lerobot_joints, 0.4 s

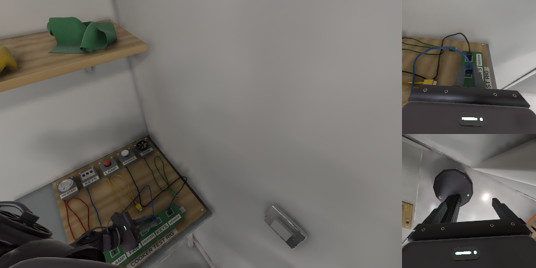R joints -59 4 2 137 -14 -77 16, 166 -217 105, 0 0 -100, 0 -100 0, 110. L joints 9 73 -98 96 51 9 -123, 306 305 61, 76 -43 -49, -49 -87 0, 17. Torso joints 945. Base. Head 23 46. Camera 125 33 796, 64 27 -71, 39 -92 0
{"right_j1.pos": -59.5, "right_j2.pos": 3.6, "right_j3.pos": 1.7, "right_j4.pos": 136.5, "right_j5.pos": -14.0, "right_j6.pos": -76.7, "right_j7.pos": 15.9, "right_grip.pos": 100, "left_j1.pos": 9.5, "left_j2.pos": 72.9, "left_j3.pos": -98.1, "left_j4.pos": 96.0, "left_j5.pos": 50.5, "left_j6.pos": 9.3, "left_j7.pos": -123.1, "left_grip.pos": 15, "t1.pos": 944.8, "forward.pos": 0.0, "left.pos": 0.0, "turn_left.pos": 0.0, "pan.pos": 22.9, "tilt.pos": 45.6}

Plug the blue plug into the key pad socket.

{"right_j1.pos": -59.5, "right_j2.pos": 3.7, "right_j3.pos": 1.6, "right_j4.pos": 136.5, "right_j5.pos": -14.0, "right_j6.pos": -76.7, "right_j7.pos": 16.0, "right_grip.pos": 100, "left_j1.pos": 10.3, "left_j2.pos": 71.9, "left_j3.pos": -97.5, "left_j4.pos": 95.4, "left_j5.pos": 47.9, "left_j6.pos": 7.3, "left_j7.pos": -123.0, "left_grip.pos": 0, "t1.pos": 944.8, "forward.pos": -0.1, "left.pos": -0.2, "turn_left.pos": 0.0, "pan.pos": 22.9, "tilt.pos": 45.6}
